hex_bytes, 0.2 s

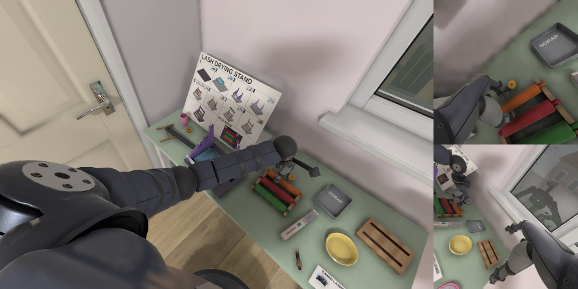R 454 475 20, 8 94 33, 21 -34 92, 96, tips 15 -12 123, 24 105 125, 7 107 126, -10 40 65, -21 39 60. L 241 670 378, -17 97 -17, -69 -24 -69, 32, tips 15 -23 124, 23 -70 125, 6 -70 125, -10 -40 66, -22 -39 60. Base. Head 33 51. Camera 703, 0 78 62, 100 0 0

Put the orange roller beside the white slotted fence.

8008008008008008000008008008008008008008008008008008008008008008008047FB85D800800800A9C800800800800800800800800800800800800800800800800800800800800
